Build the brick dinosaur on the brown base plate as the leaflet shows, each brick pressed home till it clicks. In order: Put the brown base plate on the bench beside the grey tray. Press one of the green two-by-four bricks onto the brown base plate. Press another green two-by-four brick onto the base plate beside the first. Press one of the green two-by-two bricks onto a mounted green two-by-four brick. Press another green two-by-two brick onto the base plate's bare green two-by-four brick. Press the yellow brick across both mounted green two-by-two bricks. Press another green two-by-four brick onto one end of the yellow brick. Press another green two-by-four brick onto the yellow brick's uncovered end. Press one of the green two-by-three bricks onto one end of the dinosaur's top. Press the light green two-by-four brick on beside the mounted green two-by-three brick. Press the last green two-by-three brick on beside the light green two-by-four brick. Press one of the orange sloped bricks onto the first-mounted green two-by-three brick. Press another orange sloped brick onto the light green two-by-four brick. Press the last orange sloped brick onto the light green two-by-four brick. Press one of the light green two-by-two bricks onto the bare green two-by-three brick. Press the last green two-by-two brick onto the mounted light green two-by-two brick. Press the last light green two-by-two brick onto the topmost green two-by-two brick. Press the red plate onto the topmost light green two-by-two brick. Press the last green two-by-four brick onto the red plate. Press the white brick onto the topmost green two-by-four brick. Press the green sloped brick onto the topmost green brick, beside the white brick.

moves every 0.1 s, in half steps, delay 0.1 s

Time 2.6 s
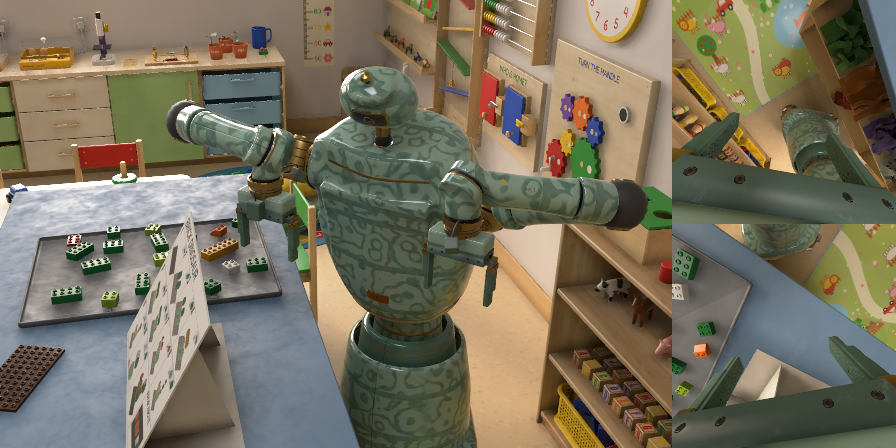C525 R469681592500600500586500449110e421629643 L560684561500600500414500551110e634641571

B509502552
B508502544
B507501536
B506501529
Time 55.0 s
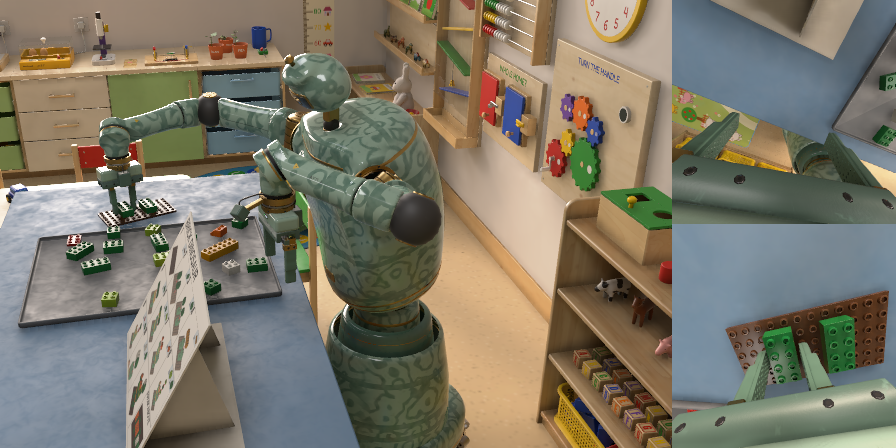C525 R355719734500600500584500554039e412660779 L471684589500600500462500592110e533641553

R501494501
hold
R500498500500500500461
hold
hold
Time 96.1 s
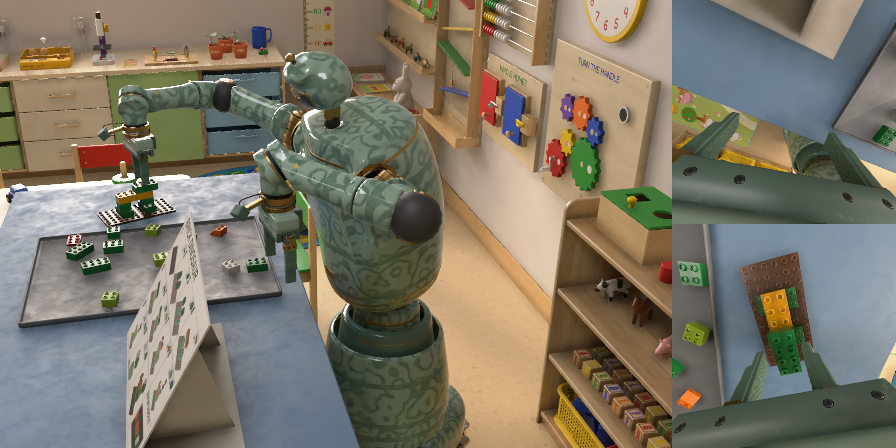C525 R367699739499600500445500584045e420652788 L471684589500600500462500592110e533640553

R467488415495480509500e463484446
R463496402493478507500e461488436
R463504402492478509500
R464514404492478509500
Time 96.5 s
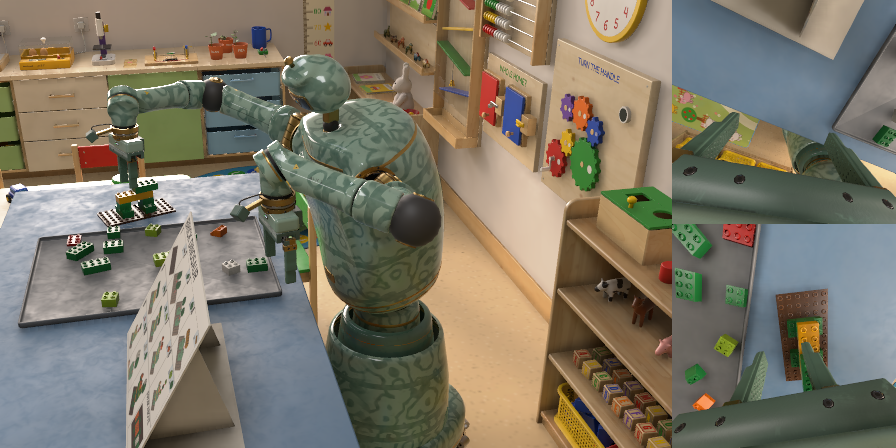C525 R359697722495600496434500575045e412649775 L471684589500600500462500592110e533641553

R466526405492478509500
R463532405490478507500
R464532406490476507500
R466532405490476507500
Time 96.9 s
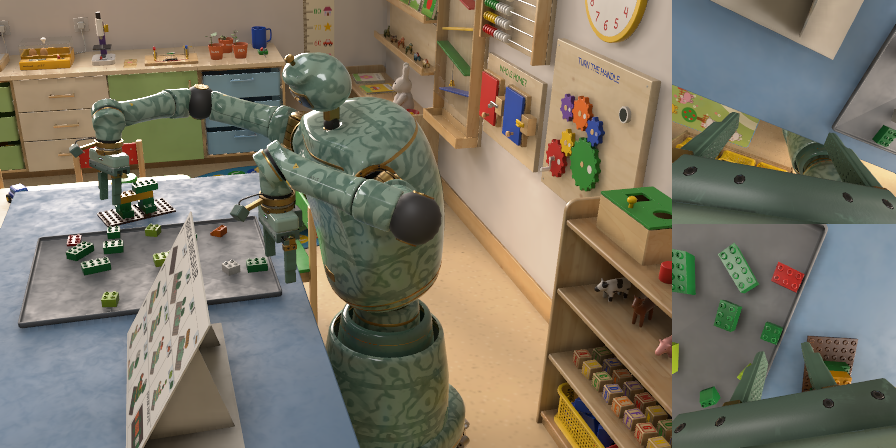C525 R352703702491599489423500564045e405652760 L471684589500600500462500592110e533641553

R467532406490478507500
R467532412490480507500
R472530422492482506500
R477526437493484504500
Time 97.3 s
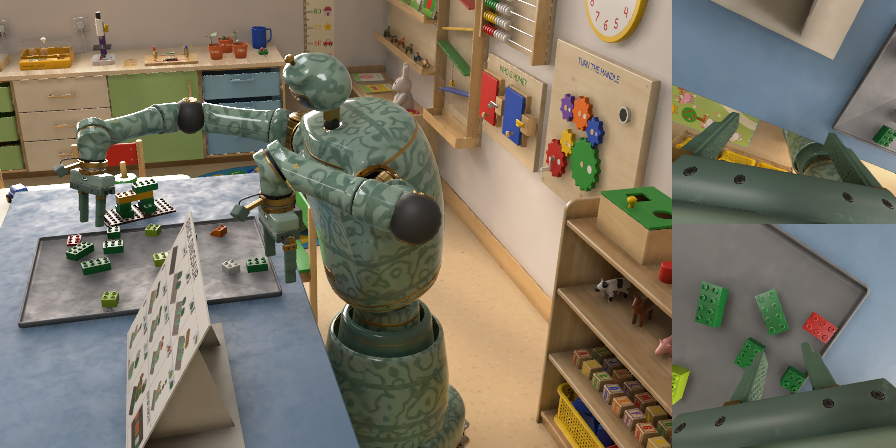C525 R346709683490598482414500550045e402657744 L471684589500600500462500592110e533641553

R483520454493488504500
R491510478
hold
hold
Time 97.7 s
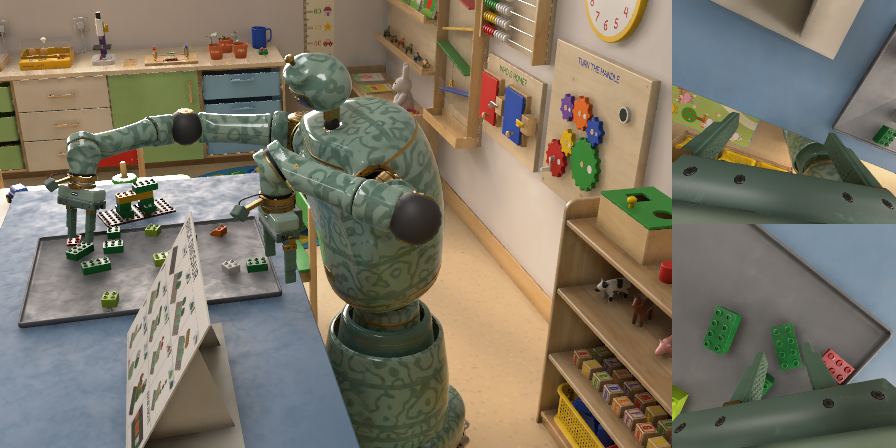C525 R343713675489597478410500544045e401660738 L471684589500600500462500592110e533641553

hold
R499516501500498500500
R497532503
R497536503
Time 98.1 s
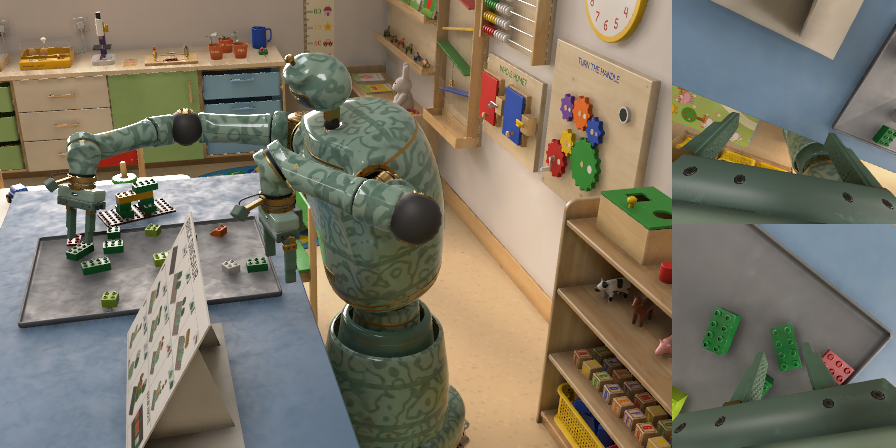C525 R343715675489597478410500544045e401661738 L471684589500600500462500592110e533641553

R499528501
R501514501
hold
hold
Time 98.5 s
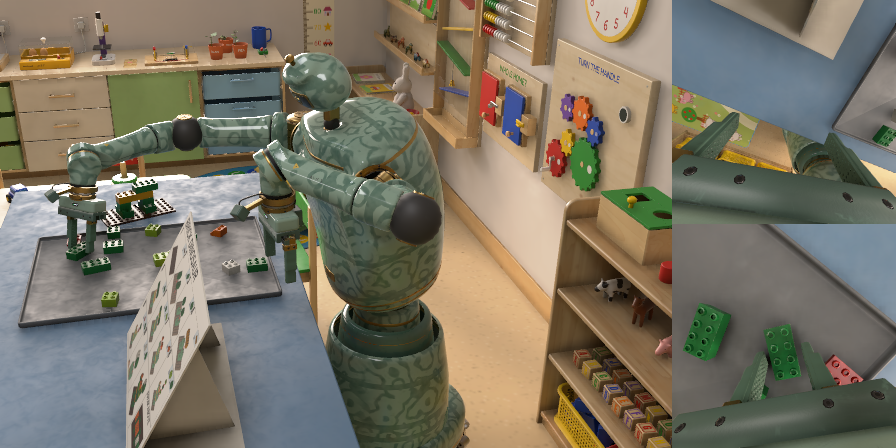C525 R342720675489597478410500544045e401663738 L471684589500600500462500592110e533641553

hold
R500498500500500500460
R500498500500500500460
R500498500500500500460
R501500501500500500490
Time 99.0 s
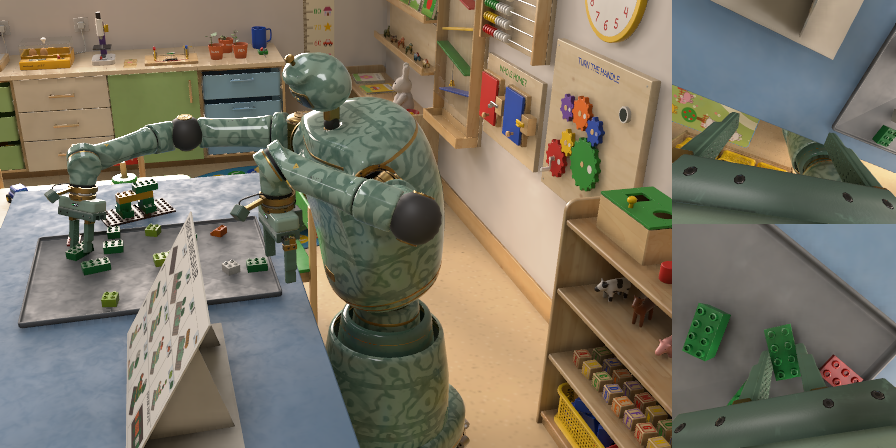C525 R342720675489597478410500544031e401663737 L471684589500600500462500592110e533641553

R501488501500500500490
R501466501500500500490
R503450511500504500500
R508448529500508500500
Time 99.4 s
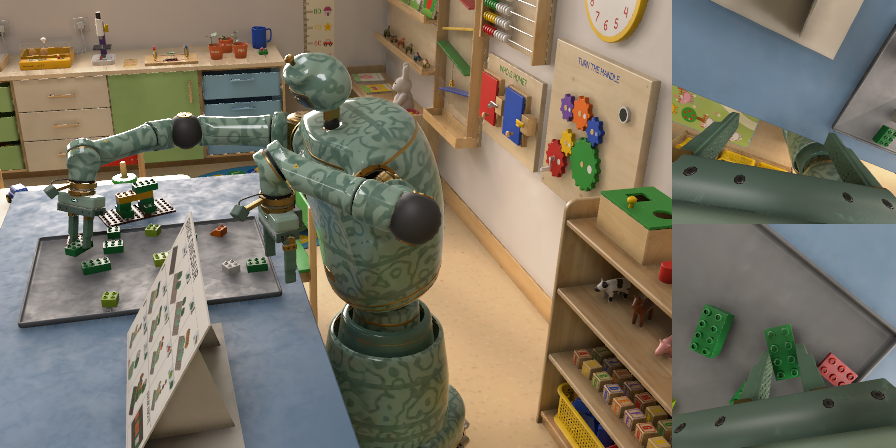C525 R342714676489597478410500545031e401660738 L471684589500600500462500592110e533641553

R513454553500516500500
R517460576500522500500
R519464591501526499500
R520466598501526499500
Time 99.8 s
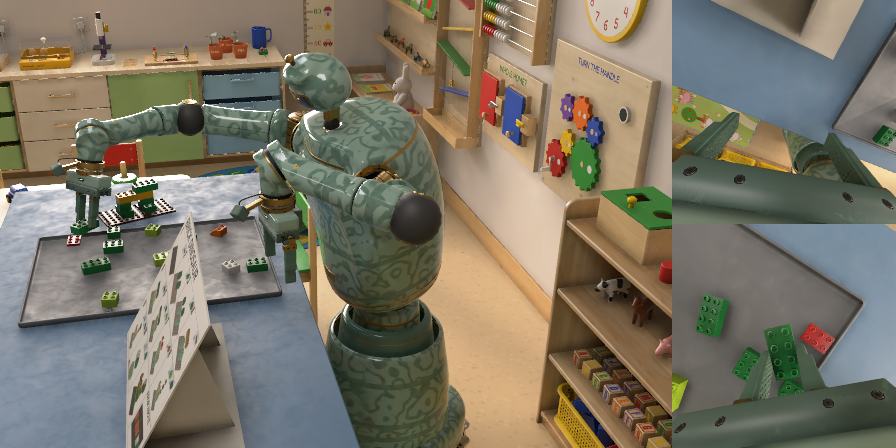C525 R345706690485597480418500557031e403656754 L471684589500600500462500592110e533641553

R522466597501526499500
R523468598499528499500
R523470598499528499500
R522474600501526499500
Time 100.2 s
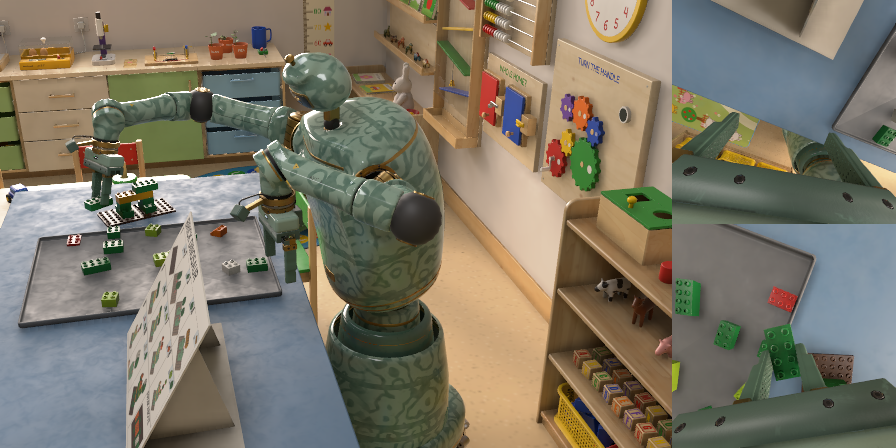C525 R349699710482597482431500572031e410654773 L471684589500600500462500592110e533641553

R522480600501526499500
R520488601501526499500
R517500584501522499500
R510512553500514500500
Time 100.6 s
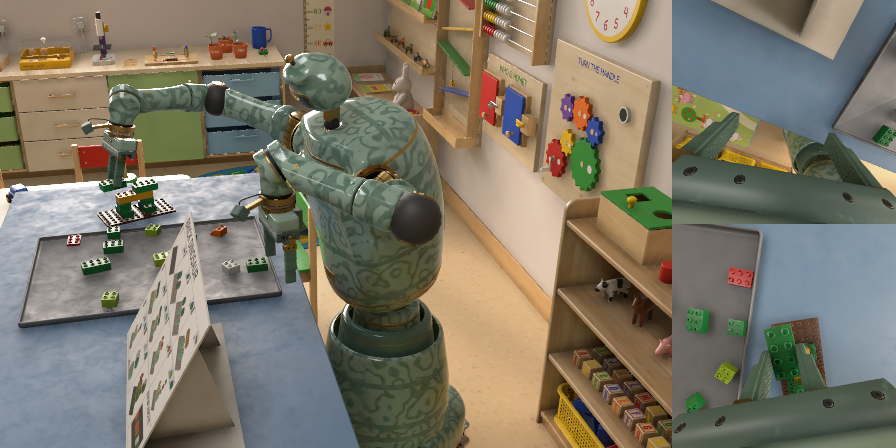C525 R353697730479597486444500583031e418654786 L471684590500600500462500592110e533641553

R507522525500508500500
R503530508
R500524503
R501512501
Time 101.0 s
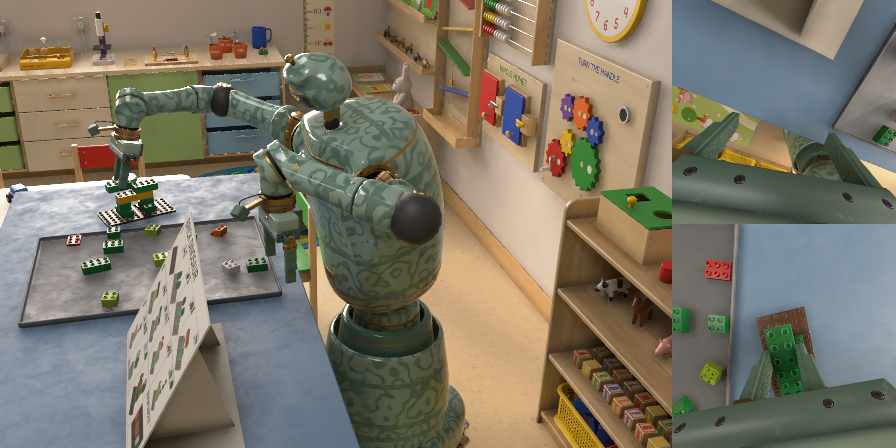C525 R354702733479597487447500585031e420657789 L471684589500600500462500592110e533641553

hold
hold
R500500500
R503500500
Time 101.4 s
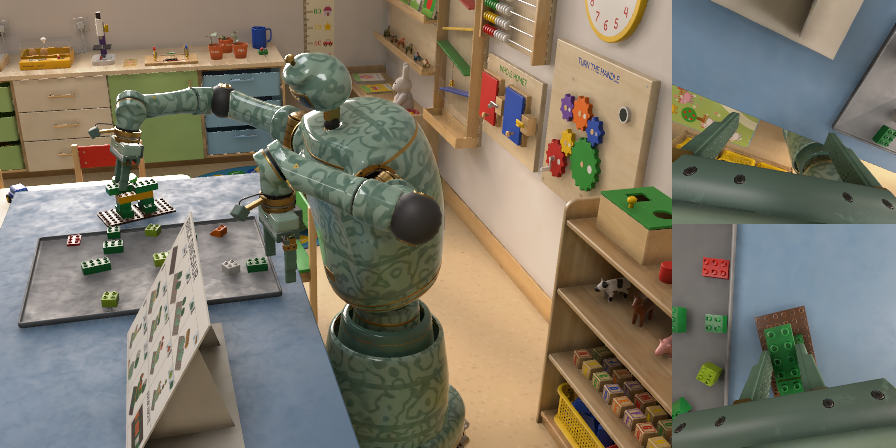C525 R354702734479597487447500585031e420657789 L471684589500600500462500592110e533641553

R509502503
R512504505
R507506504
R503506503
